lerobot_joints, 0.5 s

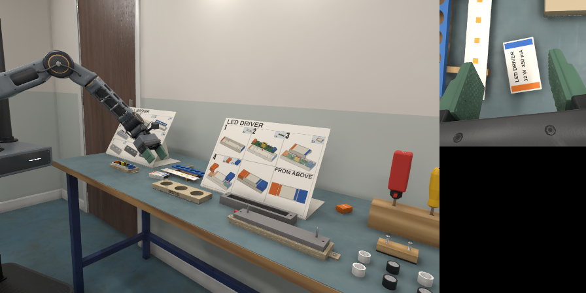R joints -47 55 81 110 -36 109, 559 375 88, 69 -7 -72, -10 -99 0, 68. Torso joints 503. Base. Camera 1179 -550 351, -34 92 -19, 93 35 5
{"j1.pos": -46.5, "j2.pos": 54.5, "j3.pos": 81.4, "j4.pos": 109.5, "j5.pos": -35.8, "j6.pos": 109.4, "grip.pos": 72, "t1.pos": 503.0, "forward.pos": 0.0, "left.pos": 0.0, "turn_left.pos": 0.0}

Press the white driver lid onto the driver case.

{"j1.pos": -44.5, "j2.pos": 56.9, "j3.pos": 78.1, "j4.pos": 108.1, "j5.pos": -33.7, "j6.pos": 107.1, "grip.pos": 72, "t1.pos": 503.0, "forward.pos": 0.0, "left.pos": 0.0, "turn_left.pos": 0.0}
